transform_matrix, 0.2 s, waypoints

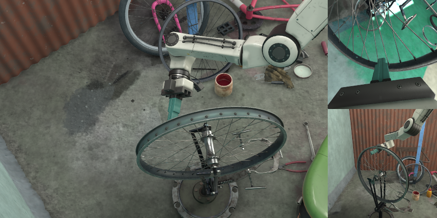R 662 404 775, -37 89 -27, -81 -17 56, 0. Camera 266 839 1761, 38 -38 -84, -82 -56 -11
matrix: -0.447 -0.812 -0.374 0.662 -0.432 -0.171 0.886 0.404 -0.783 0.558 -0.274 0.775; gripper: 0.000

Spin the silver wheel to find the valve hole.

matrix: -0.447 -0.813 -0.375 0.660 -0.432 -0.171 0.886 0.413 -0.784 0.557 -0.274 0.772
